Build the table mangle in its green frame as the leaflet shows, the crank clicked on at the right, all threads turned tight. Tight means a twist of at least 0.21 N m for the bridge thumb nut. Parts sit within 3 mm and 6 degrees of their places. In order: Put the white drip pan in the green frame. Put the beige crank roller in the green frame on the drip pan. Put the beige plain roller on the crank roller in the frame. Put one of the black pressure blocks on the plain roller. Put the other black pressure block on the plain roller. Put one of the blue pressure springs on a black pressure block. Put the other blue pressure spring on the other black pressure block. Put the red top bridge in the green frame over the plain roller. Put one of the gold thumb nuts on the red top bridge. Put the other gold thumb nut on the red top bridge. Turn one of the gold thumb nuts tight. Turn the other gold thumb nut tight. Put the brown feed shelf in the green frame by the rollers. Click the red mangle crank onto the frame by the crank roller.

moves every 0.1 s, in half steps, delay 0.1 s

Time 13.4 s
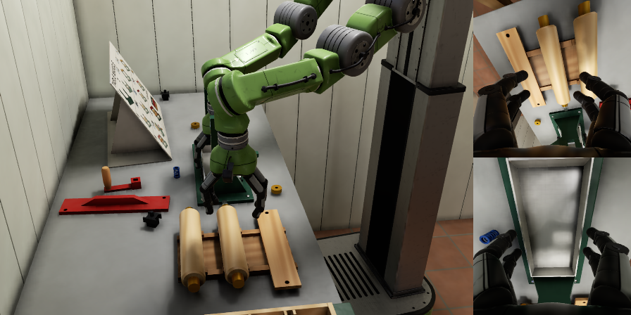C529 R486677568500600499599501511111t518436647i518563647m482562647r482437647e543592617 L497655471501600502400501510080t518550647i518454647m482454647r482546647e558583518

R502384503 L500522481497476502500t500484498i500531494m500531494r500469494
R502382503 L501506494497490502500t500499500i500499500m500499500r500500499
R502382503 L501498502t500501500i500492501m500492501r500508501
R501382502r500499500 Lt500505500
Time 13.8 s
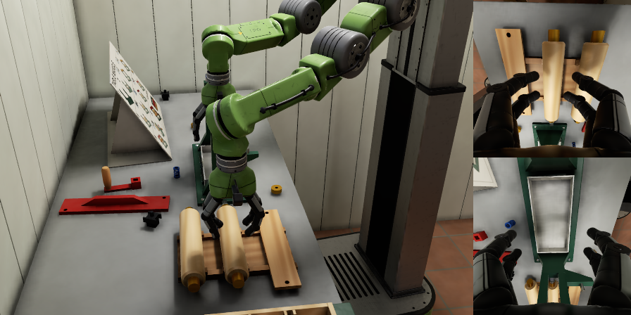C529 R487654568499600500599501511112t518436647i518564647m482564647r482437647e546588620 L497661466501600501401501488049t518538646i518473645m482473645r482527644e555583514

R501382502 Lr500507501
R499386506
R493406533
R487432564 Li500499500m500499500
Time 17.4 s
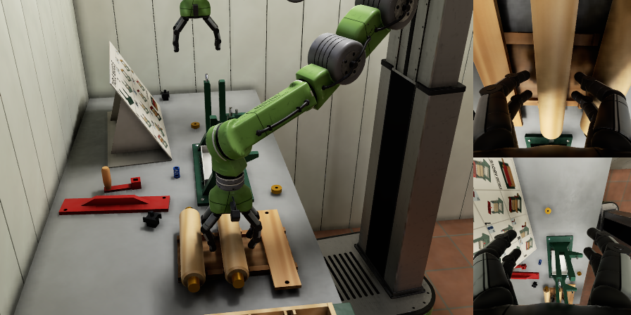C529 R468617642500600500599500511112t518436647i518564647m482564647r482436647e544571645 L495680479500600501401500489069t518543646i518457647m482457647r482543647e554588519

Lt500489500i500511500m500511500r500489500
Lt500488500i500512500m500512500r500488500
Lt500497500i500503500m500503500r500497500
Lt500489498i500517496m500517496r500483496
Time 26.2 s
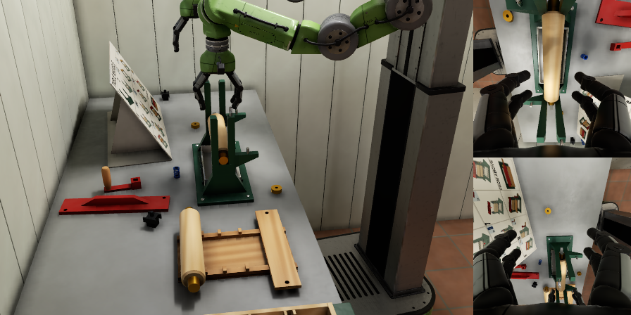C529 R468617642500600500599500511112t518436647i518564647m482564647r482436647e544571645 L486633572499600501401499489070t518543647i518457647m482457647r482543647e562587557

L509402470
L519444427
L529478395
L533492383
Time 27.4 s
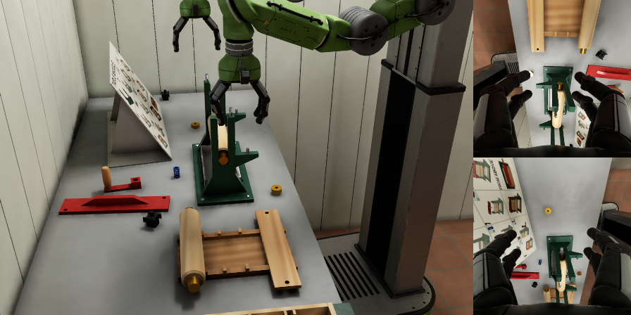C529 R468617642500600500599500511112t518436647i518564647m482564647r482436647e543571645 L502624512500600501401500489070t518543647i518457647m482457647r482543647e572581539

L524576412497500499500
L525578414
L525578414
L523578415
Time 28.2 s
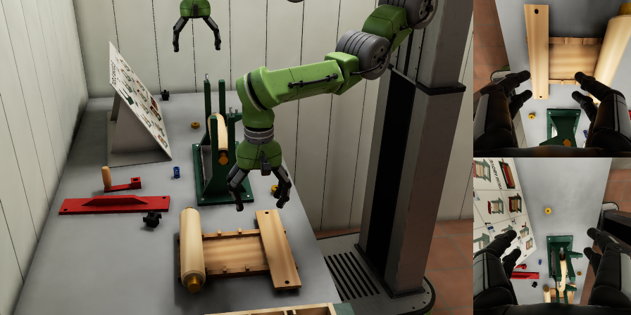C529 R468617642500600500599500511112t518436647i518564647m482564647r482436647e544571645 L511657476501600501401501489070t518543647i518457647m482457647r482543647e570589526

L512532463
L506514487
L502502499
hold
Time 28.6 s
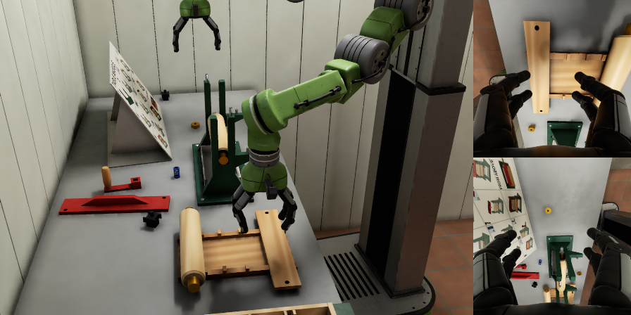C529 R468617642500600500599500511112t518436647i518564647m482564647r482436647e544571645 L513662471500600501401500489070t518543647i518457647m482457647r482543647e569590523

hold
B503500500
B511500500
B522500500
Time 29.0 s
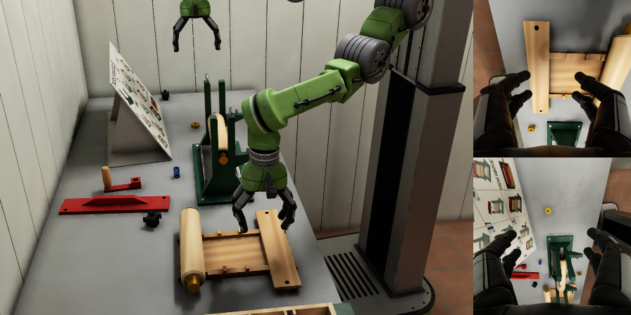C529 R467616642500600500599500511112t518436647i518564647m482564647r482436647e542571644 L512661471500600500401500489070t518543647i518457647m482457647r482543647e568590523

B532500500
B541500500
B546499500
B548499500
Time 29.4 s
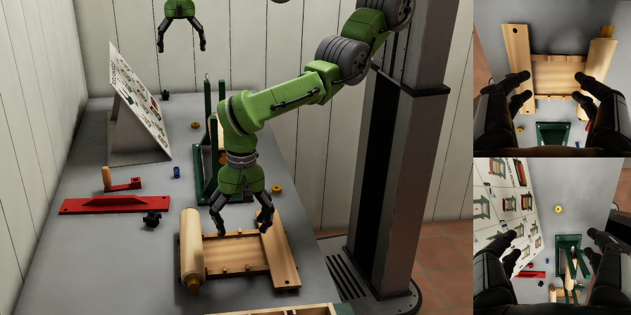C529 R454617638500600500599500511112t518436647i518564647m482564647r482436647e531571642 L498662468500600500401500489070t518543647i518457647m482457647r482543647e557590520

B546500501
B541500501
B534500500
B524500500
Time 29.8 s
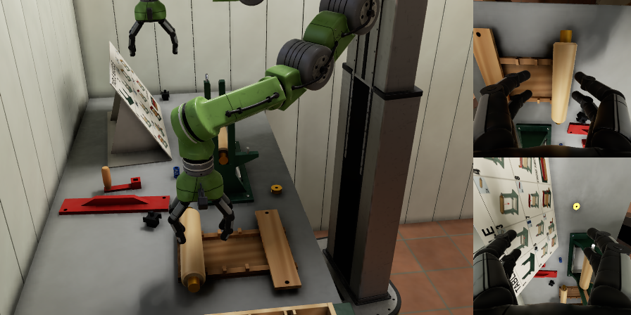C529 R434617634500600500599500511112t518436647i518564647m482564647r482436647e512571637 L479662463501600500401501489070t518543647i518457647m482457647r482543647e538590516

B513500500
hold
hold
hold
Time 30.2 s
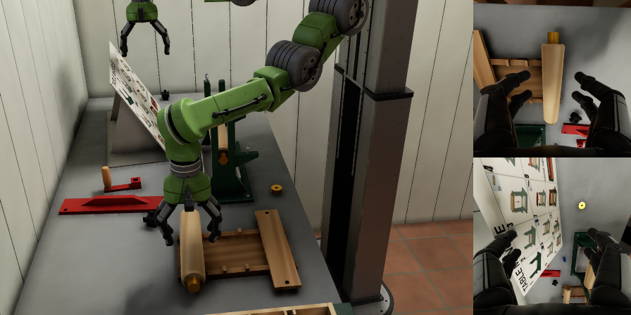C529 R430617633500600500599500511112t518436647i518564647m482564647r482436647e506571636 L475662462500600500401500489070t518543647i518457647m482457647r482543647e532590514

hold
hold
hold
hold
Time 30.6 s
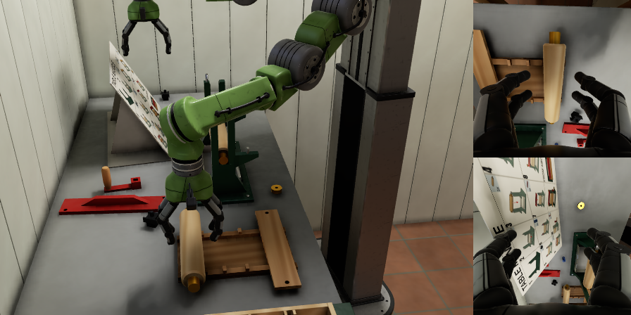C529 R430617633500600500599500511112t518436647i518564647m482564647r482436647e505571636 L475662462500600500401500489070t518543647i518457647m482457647r482543647e532590514

hold
hold
hold
L498512518
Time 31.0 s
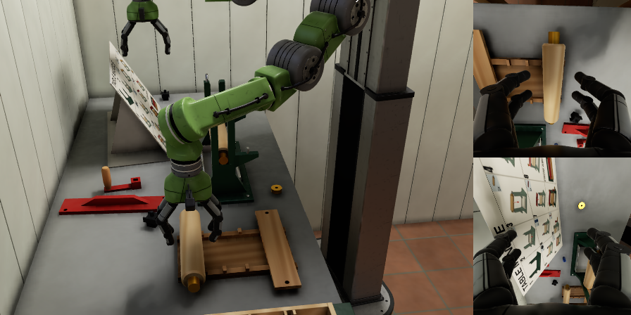C529 R430617633500600500599500511112t518436647i518564647m482564647r482436647e506571636 L475662462500600500401500489070t518543647i518457647m482457647r482543647e532590514

L491528537
L490540550
L490546554
L497552543
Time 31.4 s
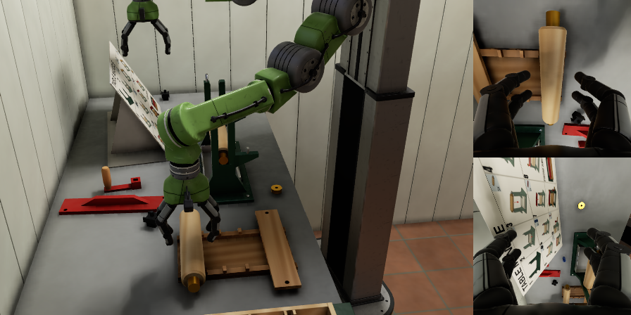C529 R430617633500600500599500511112t518436647i518564647m482564647r482436647e505571636 L473668470500600500401500489070t518543647i518457647m482457647r482543647e532592517

L501552523
L501542509
L502530503
L500514500
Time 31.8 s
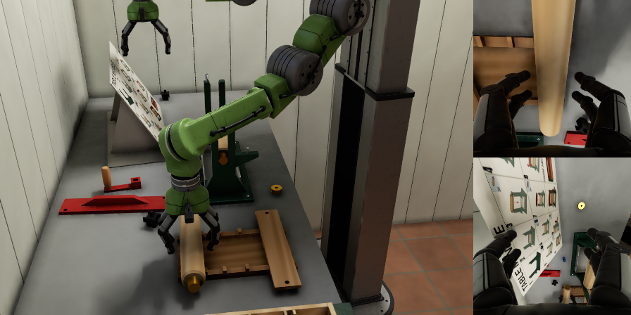C529 R430617633500600500599500511112t518436647i518564647m482564647r482436647e506571636 L472679475500600500401500489070t518543647i518457647m482457647r482543647e532595519

L503504501
hold
hold
hold
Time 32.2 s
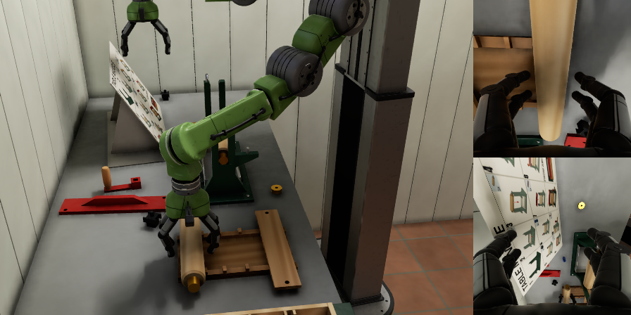C529 R430617633500600500599500511112t518436647i518564647m482564647r482436647e506571636 L473680475500600500401500489070t518543647i518457647m482457647r482543647e532595519

hold
Lt500494500i500505500m500505500r500494500
Lt500489500i500511500m500511500r500489500
Lt500488500i500512500m500512500r500488500
Lt500497500i500503500m500503500r500497500
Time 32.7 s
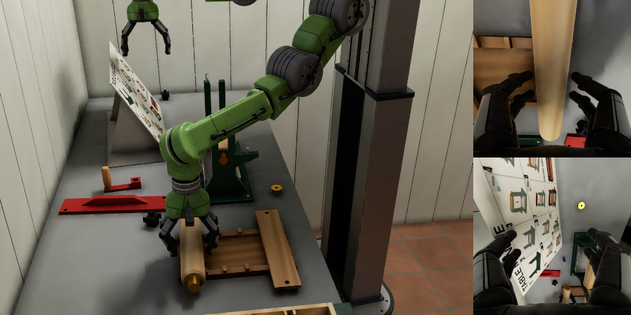C529 R430617633500600500599500511112t518436647i518564647m482564647r482436647e506571636 L473680475500600500401500489055t518535647i518464647m482464647r482536647e532595519

Lt500488497i500517496m500517496r500483496
Lt500474491i500537486m500537486r500464487
Lt500461482i500553470m500553471r500449472
Lt500464484i500550473m500549473r500452474
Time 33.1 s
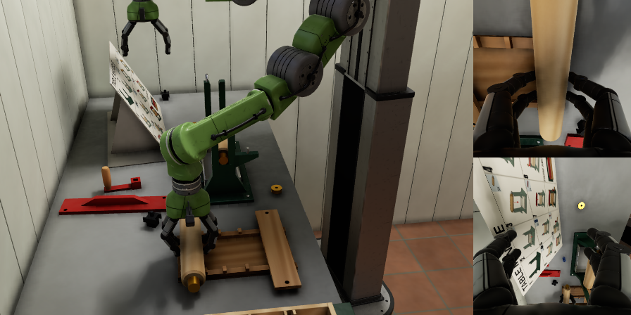C529 R430617633500600500599500511112t518436647i518564647m482564647r482436647e506571636 L473680475500600500401500489043t518529646i518470646m482470646r482529645e532595519

Lt500467486i500547476m500547476r500455477
Lt500470487i500544479m500544479r500458480
L500482500t500472489i500542481m500542481r500460482
L500454500t500473489i500541482m500540482r500462483
L497422514t500473490i500540483m500540483r500462484
L497398538r500463484
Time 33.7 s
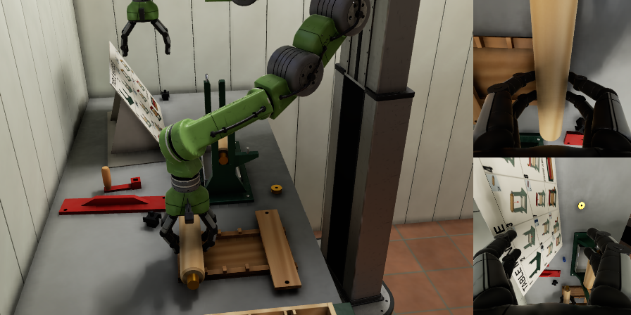C529 R430617633500600500599500511112t518436647i518564647m482564647r482436647e506571636 L472676474500600500401500489043t518529646i518470646m482470646r482529645e533595520

L494390559
L489394574
L487398583
L487400583502502499500t500474490i500539483m500539483
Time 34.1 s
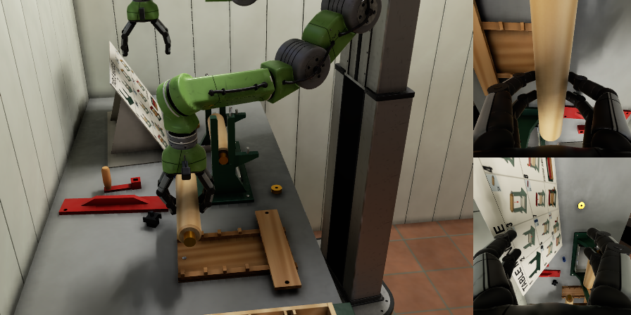C529 R430617633500600500599500511112t518436647i518564647m482564647r482436647e506571636 L471655485499600499401499489043t518529646i518470646m482470646r482529645e537592526

L486400581
L486400581
L490402583
L492404587
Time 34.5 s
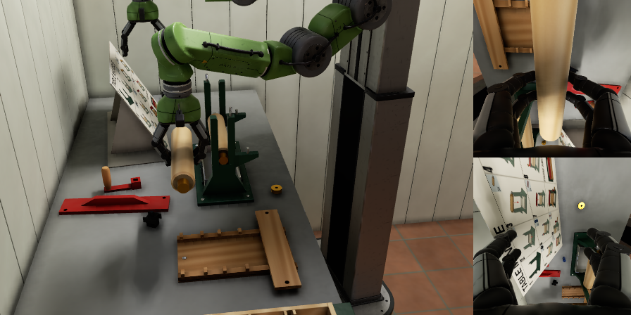C529 R430617633500600500599500511112t518436647i518564647m482564647r482436647e505571636 L468635502499600499401499489043t518529646i518470646m482470646r482529645e538587532

L502416594
L513430604
L526452612
Re497502499 L539472618e539478527
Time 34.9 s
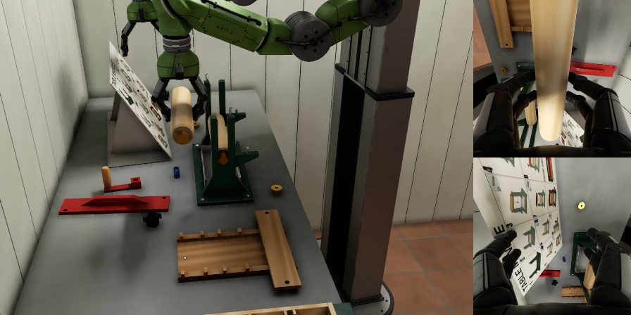C529 R430617633500600500599500511112t518436647i518564647m482564647r482436647e506571636 L468618522499600499401499489043t518529646i518470646m482470646r482529645e540580537

L548488619e544490523
L551496617e539502520
L553500616e533508514
L552500614e527506511
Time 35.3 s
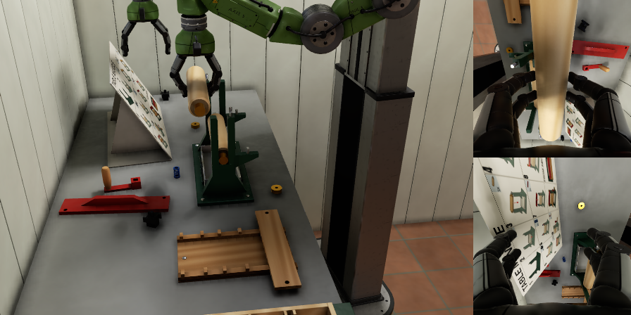C529 R430617633500600500599500511112t518436647i518564647m482564647r482436647e505572636 L476615547499600499401499489043t518529646i518470646m482470646r482529645e549578542

L547500603e519502507
L537498581
L525496553
L514496524
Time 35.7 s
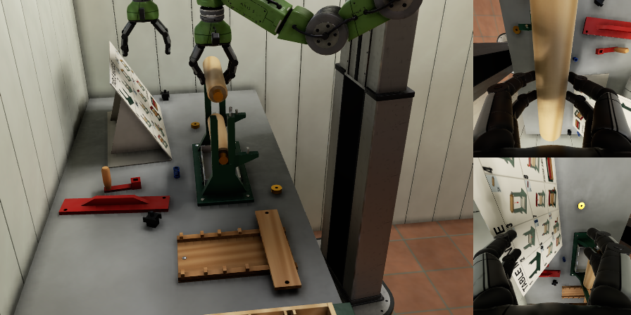C529 R430617633500600500599500511112t518436647i518564647m482564647r482436647e505572636 L485615568500600499401499489043t518529646i518470646m482470646r482529645e554579544

hold
hold
hold
hold
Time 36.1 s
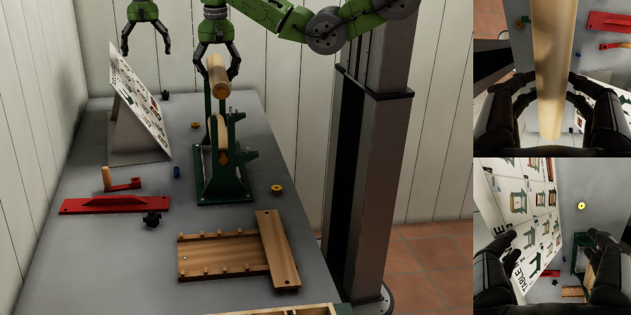C529 R430617633500600500599500511112t518436647i518564647m482564647r482436647e505572636 L486615571500600500401500489043t518529646i518470646m482470646r482529645e554580544

L503520501
L501542502502498499500e505526497
L502548499
R502498499 L502538499e508514497
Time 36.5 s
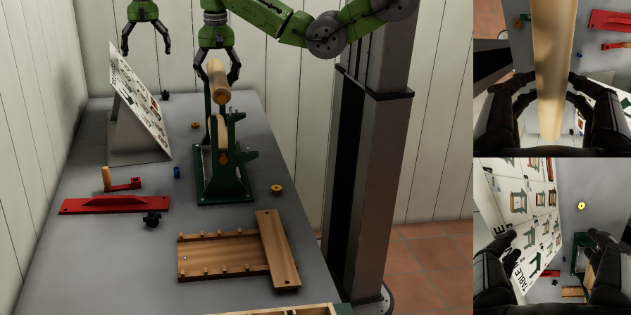C529 R430617633500600500599500511112t518436647i518564647m482564647r482436647e505572636 L486620571501600500401501489043t518529646i518470646m482470646r482529645e554583544

L502528499
L504520499
L503516501
L503516501
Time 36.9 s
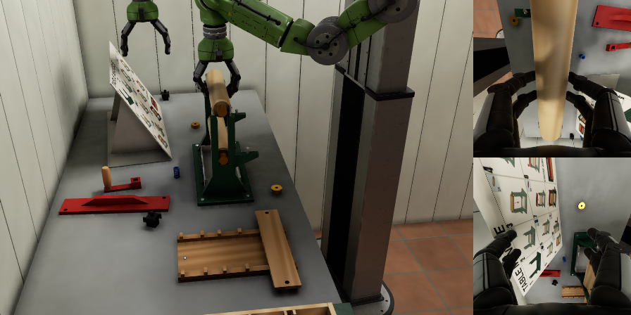C529 R430617633500600500599500511112t518436647i518564647m482564647r482436647e505572636 L486628571501600501401501488043t518529646i518470646m482470646r482529645e555586543

L503522501
L503528501
L503538501t500473490i500540483r500462484
L503548501
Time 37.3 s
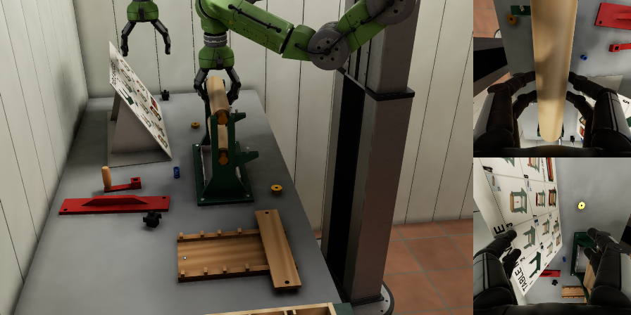C529 R430617633500600500599500511112t518436647i518564647m482564647r482436647e505572636 L486633571501600501401501489043t518529646i518470646m482470646r482529645e556589543

L503556501
L503556501
L503542501
L503526501
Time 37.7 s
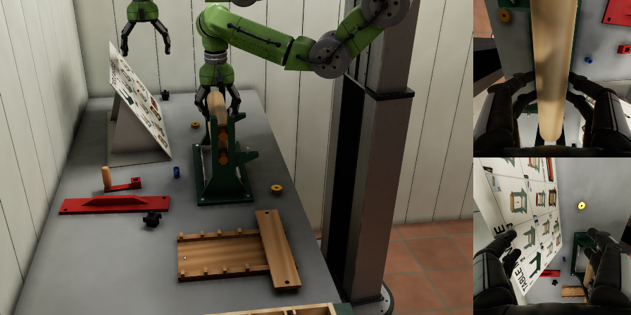C529 R430617633500600500599500511112t518436647i518564647m482564647r482436647e505572636 L486645571501600501401501489043t518529646i518470646m482470646r482529646e557594543

L503510501
hold
hold
hold
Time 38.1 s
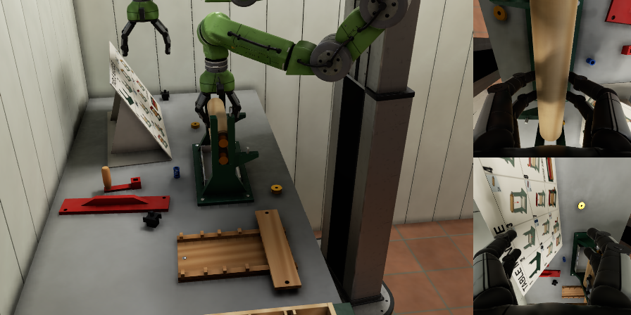C529 R430617633500600500599500511112t518436647i518564647m482564647r482436647e505572636 L486649571500600501401501489043t518529646i518470646m482470646r482529646e557595543

L502496499
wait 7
L502498499t500481494i500529490m500528490r500473490
Lt500494498i500509498m500509498r500491498
Lt500501500i500499500m500499500r500501500
Lt500501500i500499500m500499500r500501500
Lt500502500i500499500m500499500r500501500
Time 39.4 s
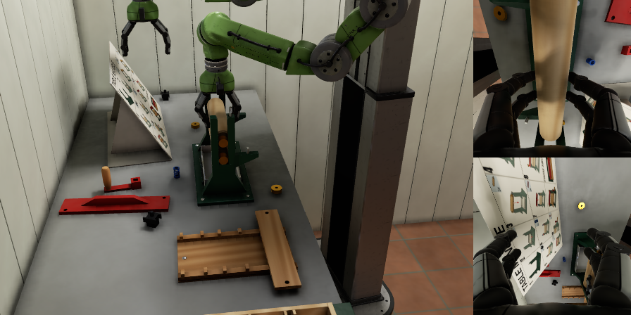C529 R430617633500600500599500511112t518436647i518564647m482564647r482436647e505572636 L486649571501600501401501488047t518531646i518468646m482468646r482531646e557595543

L503500501t500502500i500499500m500499500r500502500
Lt500506500i500495500m500495500r500506500
Lt500508500i500491500m500491500r500510500
Li500493500m500493500
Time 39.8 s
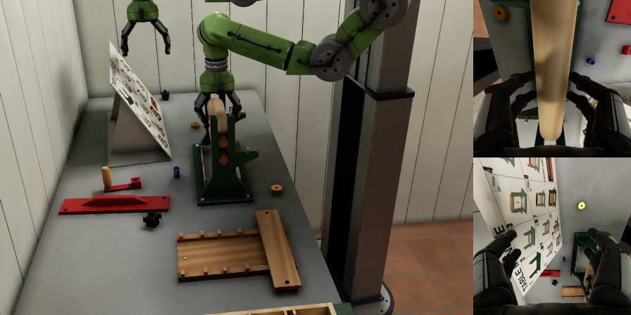C529 R430617633500600500599500511112t518436647i518564647m482564647r482436647e505572636 L486649571501600501401501488054t518535646i518465646m482465646r482535646e557595543

Lt500504500r500505500
Lt500502501r500501501
hold
L502494499
L502472499
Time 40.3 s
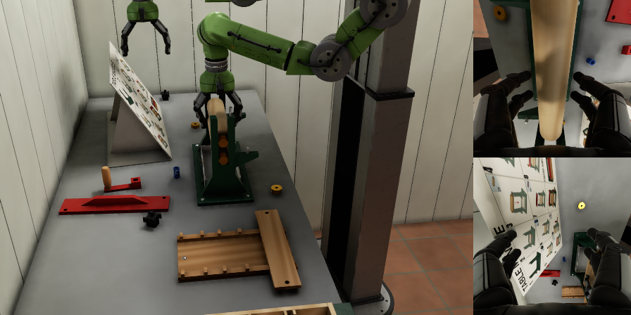C529 R430617633500600500599500511112t518436647i518564647m482564647r482436647e505572636 L486649571501600501401501488066t518541647i518459646m482459646r482541647e557595543

L503444501
L503412501
L502392499
L497384495500498500500
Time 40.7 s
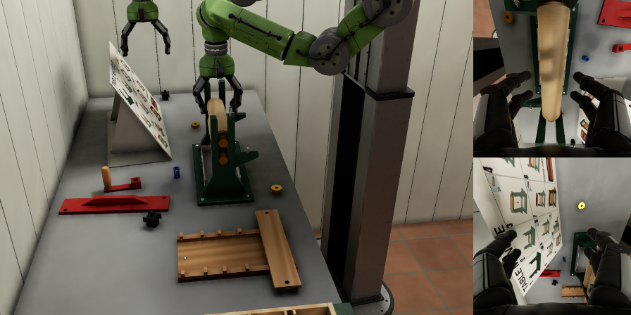C529 R430617633500600500599500511112t518436647i518564647m482564647r482436647e505572636 L486635571500600501401500488066t518541647i518459646m482459646r482541647e556591543

L486402486499492498500
L460464462499478498500e468464507
Re500498500 L437528441499468498500e459502503
L426558431500462500500
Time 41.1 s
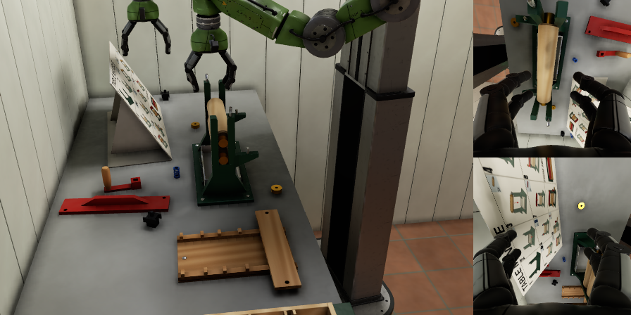C529 R430617633500600500599500511112t518436647i518564647m482564647r482436647e505572636 L480621565500600501402501478066t518541647i518459646m482459646r482541647e552581544

L422564429498460501500
L424562428498462501500
L429562429499462503500
L434564429498460504500
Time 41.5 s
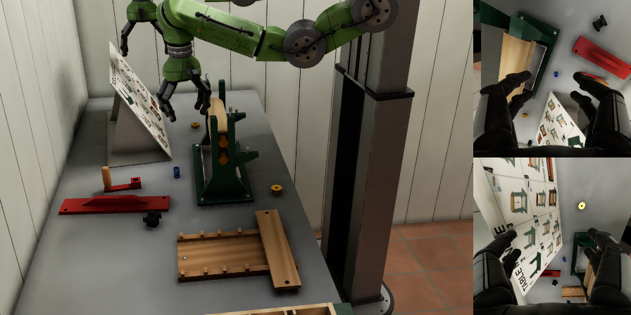C529 R430617633500600500599500511112t518436647i518564647m482564647r482436647e505572636 L464635551502600501412502452066t518541647i518459646m482459646r482541647e540587544

L440568424498460504500
L450572420499460503500
L461576416499460503500
L471580413498460504500
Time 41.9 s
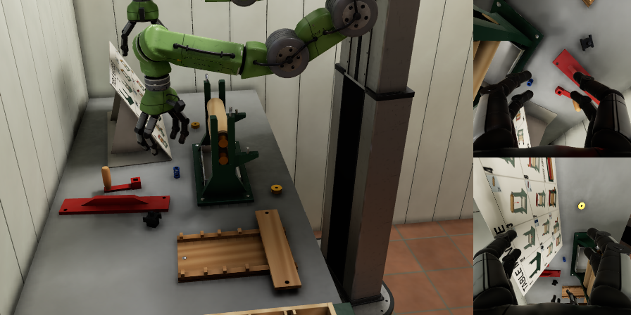C529 R430617633500600500599500511112t518436647i518564647m482564647r482436647e505572636 L452650534502600501430502429066t518541647i518459646m482459646r482541647e529591540

L480580412498460504500
L486580413498460504500
L489574418498464504500
L492560433499470503500
